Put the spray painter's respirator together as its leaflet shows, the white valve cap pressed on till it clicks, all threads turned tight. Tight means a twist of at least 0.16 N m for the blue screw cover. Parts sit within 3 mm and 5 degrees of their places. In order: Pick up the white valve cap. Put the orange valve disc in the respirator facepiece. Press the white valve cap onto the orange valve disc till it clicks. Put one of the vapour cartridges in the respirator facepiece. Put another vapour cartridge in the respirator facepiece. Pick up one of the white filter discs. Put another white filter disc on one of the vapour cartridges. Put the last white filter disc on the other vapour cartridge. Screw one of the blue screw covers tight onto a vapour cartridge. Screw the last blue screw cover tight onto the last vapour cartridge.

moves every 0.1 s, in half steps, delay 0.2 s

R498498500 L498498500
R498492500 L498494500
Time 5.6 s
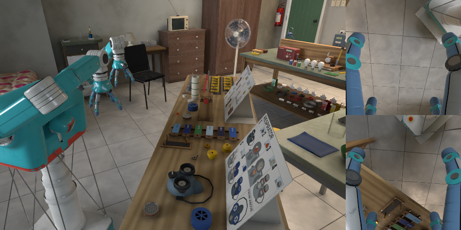C526 R422606491501600500526500597126t500427623i572500623m500572623r428500623e397566424 L423605584500600500475500403126t500573623i573500623m500427623r427500623e387582639

R498482500e510508500 L498482500e496482500
R498468500e516506503 L498468500e490464500
R498458502500500498500e512492504 L498456500e478442497
R498448502e508482508 L498448500e466424493
R498448500e504478508 L498450500500500500500e470424491
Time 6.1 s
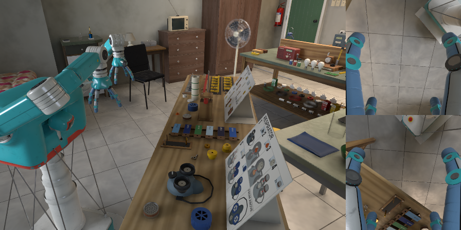C526 R422601491501600500526500597126t500427623i572500623m500572623r428500623e399566425 L423601584501600500475500403126t500573623i573500623m500427623r427500623e386577639

R498456500e504478504 L498454498e478440495
R500460500e502476504 L500460500e486448497
R500460502e502474504 L500460500e488450498
R498458500e502474504 L498460500e490450498
R498460500e502472502 L498460500e492452498
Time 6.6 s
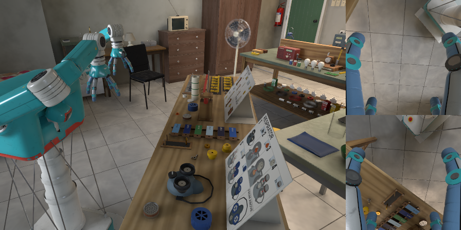C526 R422590491501600500526500597126t500427623i572500623m500572623r428500623e400560426 L422589584501600500475500403126t500573623i573500623m500427623r427500623e379558637

R498460500e502472504 L498458500e494452498
R500460500e502474504 L500458500e494454498
R500460500e502474504 L500460500e494454498
R500460500e504476504 L500460500e496456498
R498466500e504480504 L498466500e500462502
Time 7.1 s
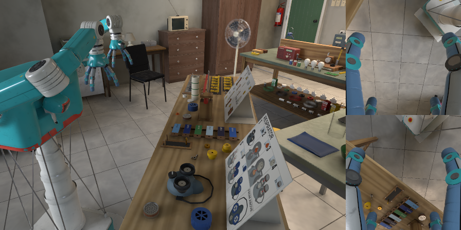C526 R422578491501600500525500597126t500427623i572500623m500572623r428500623e401552428 L423577584501600500475500403126t500573623i573500623m500427623r427500623e377545636

R498478500e506490502 L498478500e504474504
Re506502502 Le504490502
hold
hold
L498496500500500500500
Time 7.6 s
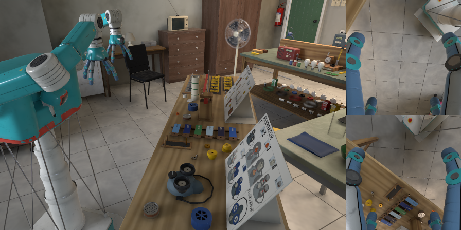C526 R422573491501600499526500597126t500427623i572500623m500572623r428500623e402549428 L423572584501600500475500403126t500573623i573500623m500427623r427500623e377536637

L498496500
E500502
E500512
E500523
E500524
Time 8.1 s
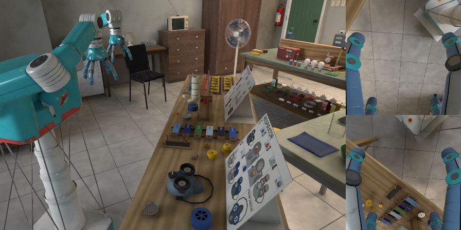C526 R422572491501600499526500597126t500427623i572500623m500572623r428500623e402549429 L423572583500600500475500403126t500573623i573500623m500427623r427500623e376536637

hold
hold
hold
hold
hold
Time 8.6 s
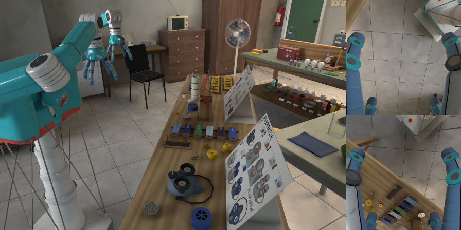C526 R422572491501600499526500597126t500427623i572500623m500572623r428500623e402549428 L423572584501600500475500403126t500573623i573500623m500427623r427500623e376536637

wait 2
B500500502
B500500506
B500500514
B500500522
R496496504 B500501528
B500502534
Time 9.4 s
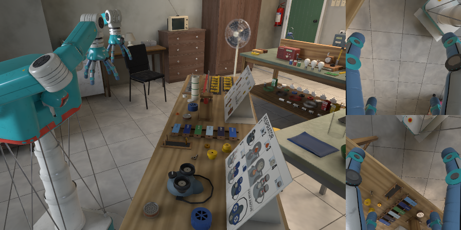C526 R422572493501600500523500597126t500427623i572500623m500572623r428500623e403549429 L421572585500600500478500403126t500573623i573500623m500427623r427500623e374536637

L500498502 B500503540
B500504546
B500505551
B500506556
R500498502 B500508560
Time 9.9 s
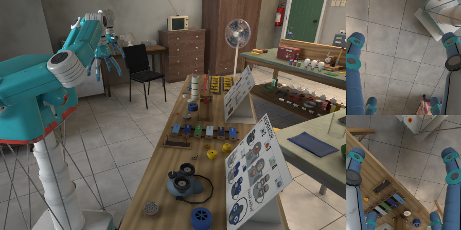C526 R423572505501600500509500600126t500427623i572500623m500572623r428500623e412549438 L408572596501600500492500400126t500573623i573500623m500427623r427500623e356536640

L499498502 B500510564
B500511567
B499514568
B498516570
B497518574
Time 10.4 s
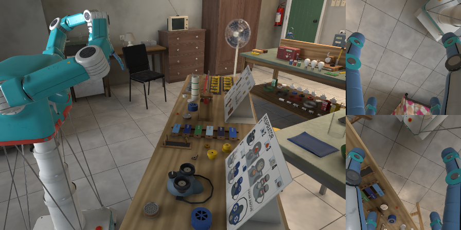C526 R421572525501600500483500599126t500427623i572500623m500572623r428500623e427549458 L384572610501600500517500402126t500573623i573500623m500427623r427500623e324537640

B498521577
L497498501 B498523577
B498526574
R500498500 B497529571
B498531574
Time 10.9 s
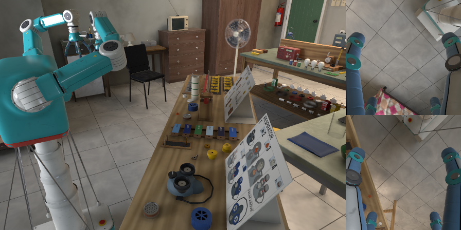C526 R413572548501600500454500589126t500427623i572500623m500572623r428500623e439549485 L351572617501600500546500411126t500573623i573500623m500427623r427500623e285537628

B498534576
B499537574
B501539575
B503541578
B505543568
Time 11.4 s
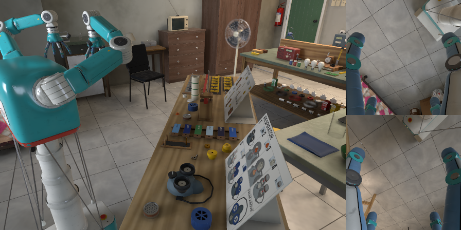C526 R399572565501600501431500572126t500427623i572500623m500572623r428500623e442549512 L320572614500600500570500428126t500573623i573500623m500427623r427500623e254538607

L501498502 B506545554
B507547545
B506549539
B506550534
L500498500 B505552528
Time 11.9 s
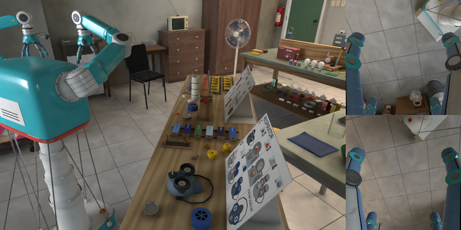C526 R380572580501600501413500549126t500427623i572500623m500572623r428500623e436549543 L291572604500600500587500451126t500573623i573500623m500427623r427500623e229537576

B504553522
B504555515
B504556509
B503557503
L500498500 B502558497
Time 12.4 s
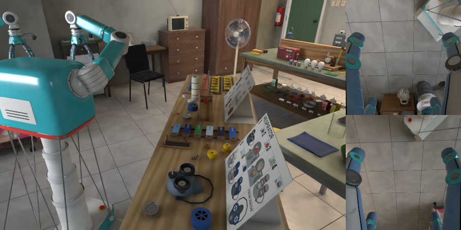C526 R369572587501600501406500535126t500427623i572500623m500572623r428500623e430549560 L277572596500600501594500466126t500573623i573500623m500427623r427500623e221537557

B501558496
B502558495
B506558490
B515558474
R504500504 B523557457
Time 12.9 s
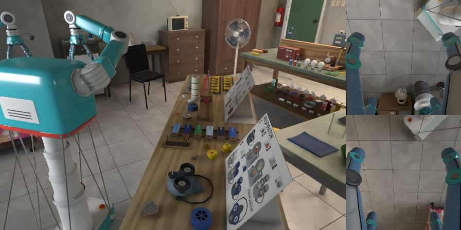C526 R368572589501600501405500532126t500427623i572500623m500572623r428500623e429549564 L275571595500600501595500469126t500573623i573500623m500427623r427500623e220537553

L506500508 B530556441
B537554429
R500496498 B544551421
L502498504 B550549414
L505498503 B556546406
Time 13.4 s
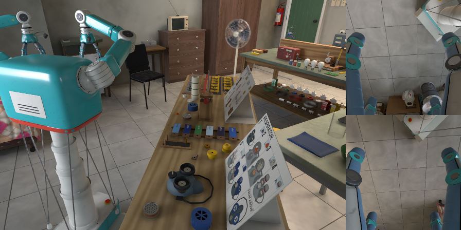C526 R381572601501600501409500540126t500427623i572500623m500572623r428500623e438549571 L289572616500600501592500460126t500573623i573500623m500427623r427500623e228536575

R504500501 B560543400
L502498500500502500500 B563539396
B567535395
B569531394
R504498498 B569527393
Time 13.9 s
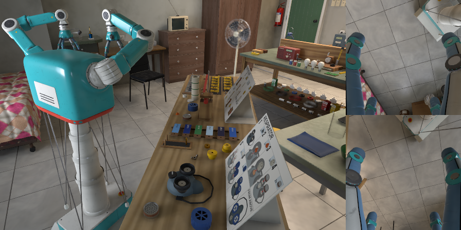C526 R410572617501600501420500559126t500427623i572500623m500572623r428500623e461549575 L325572652500600500581500441126t500573623i573500623m500427623r427500623e259536628

B569524395
R498496497500502500500 B568520400
B565516403
L500496497 B562514406
B558511413
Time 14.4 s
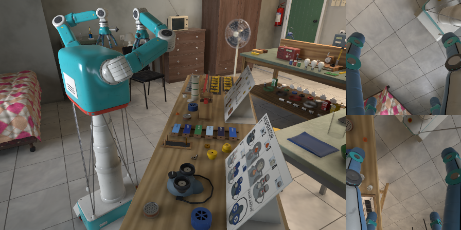C526 R456572628501600500442500582126t500427623i572500623m500572623r428500623e489549573 L386572688500600500558500419126t500573623i573500623m500427623r427500623e310535681

B552508421
B545506428
B537504437
R497496497500498500500 B529502449
B520501462
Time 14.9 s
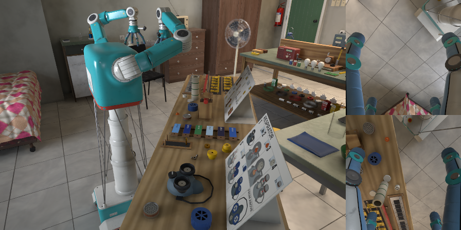C526 R488572628501600500461500592126t500427623i572500623m500572623r428500623e510549567 L432572701500600500540500408126t500573623i573500623m500427623r427500623e358535711

L494498498500498500500 B510500478
R493496500
L488496496
hold
L502498501
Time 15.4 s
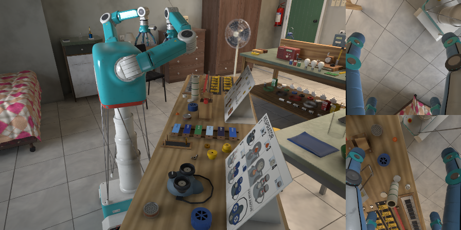C526 R497572625501600500468500595126t500427623i572500623m500572623r428500623e515549562 L447572702500600500533500406126t500573623i573500623m500427623r427500623e379535720

hold
hold
hold
hold
hold
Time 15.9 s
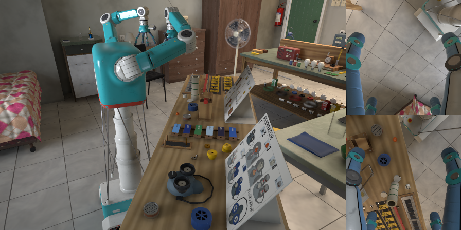C526 R498572625501600500468500595126t500427623i572500623m500572623r428500623e515549562 L447572702500600500533500406126t500573623i573500623m500427623r427500623e379536721

L498522499t500494500i494500500m500506500r506500500 B500500500
L498550499t500488500i488500500m500512500r512500500
L497574500t500489500i488500500m500512500r511500500e523590551
L497590500t500491500i489500500m500511500r511500500
L497598500t500494500i489500500m500511500r511500500e511598535
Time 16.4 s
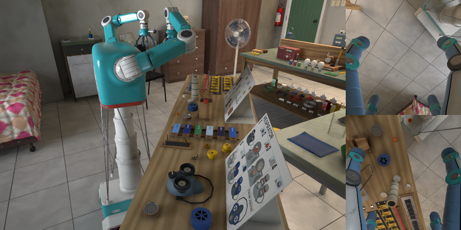C526 R497572625501600500468500595126t500427623i572500623m500572623r428500623e515549562 L447579702500600500533500406114t500564623i564500624m500436624r436500624e380541724

L498598499t500495500i489500500m500511500r511500500e498566516
L498600496t500495500i489500500m500511500r511500500e490552510
L497600498t500494500i489500500m500511500r511500500e490550507
L498600499t500492500i489500500m500511500r511500500
L501600498498500499500t500491500i488500500m500512500r512500500
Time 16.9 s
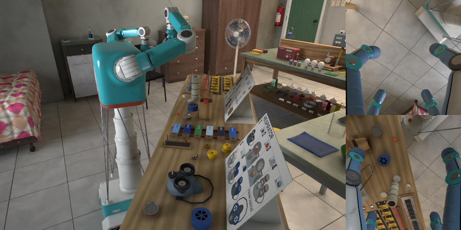C526 R498572625501600500468500595126t500427623i572500623m500572623r428500623e515549562 L447608702500600500533500406088t500554624i548500624m500452623r452500624e382564733

L500600497t500491500i489500500m500511500r511500500
L500600500t500492500i495500500m500505500r505500500
L504598505501498498500t500489500i496500500m500504500r504500500
L515592513500492497500t500496499i493500498m500507498r507500498
L536566536500480497500t500489497i482500494m500518494r519500494
